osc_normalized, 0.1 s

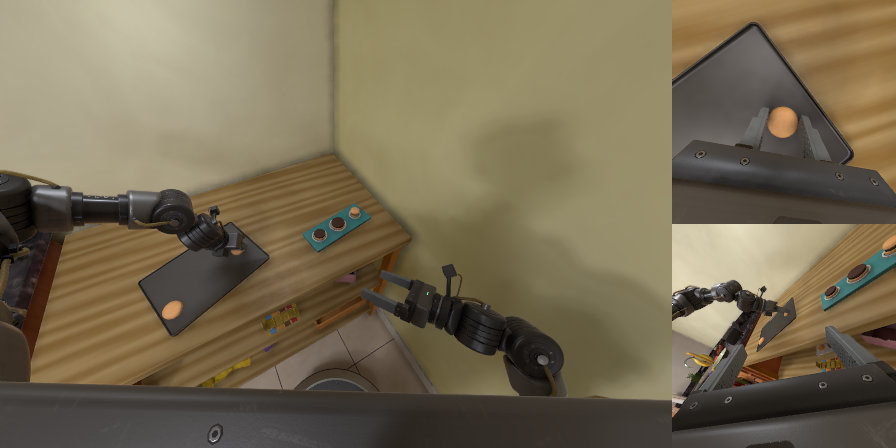R 353 -90 156, 48 86 -17, 66 -48 -57, 110. L 537 344 21, 40 1 -92, 1 -100 0, 42. Base. Camera 127 2 648, 64 1 -77, 2 -100 0

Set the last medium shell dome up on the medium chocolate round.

[0.000, 0.000, 0.000, 0.000, 0.000, 0.000, -1.00, 0.001, -0.005, 0.055, 0.000, 0.000, 0.000, 0.25, 0.000, 0.000, 0.000]
